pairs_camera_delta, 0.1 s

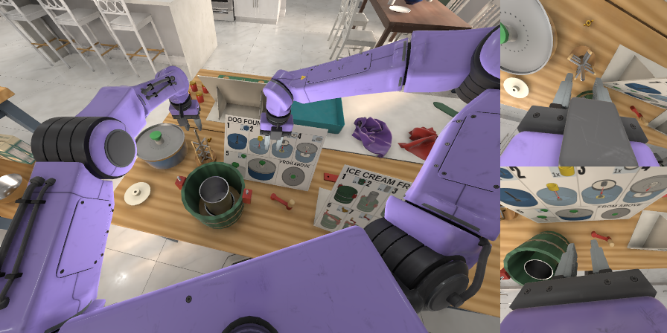R 78 -75 589, 0 54 84, 100 6 -3, 28. L -235 -167 692, 0 41 91, 100 -1 1, 41. Base. Head -16 58. Camera 739, 0 -54 -84

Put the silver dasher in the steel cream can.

R: position x=+0 y=+0 z=+0 | L: position x=-1 y=+15 z=+24 rotation rx=+0.1 ry=+0.0 rz=+0.1 | base forward=+0 left=+0 turn_left=+0.0
